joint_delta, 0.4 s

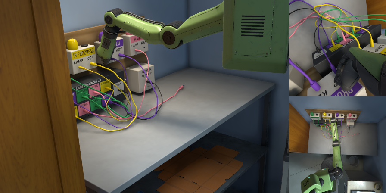R joints 62 9 44 -80 -105, 741 -323 1051, 41 -69 -59, 19 70 -69, 0, tips 17 41 104, 20 53 105, 7 44 67, -10 42 58. Torso joints 780. Base. Camera -114 998 1455, 43 -83 -36, -90 -44 -6

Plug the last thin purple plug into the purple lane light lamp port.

R512502464520500509t500489503i498510503m500499507r500499509 B500500500
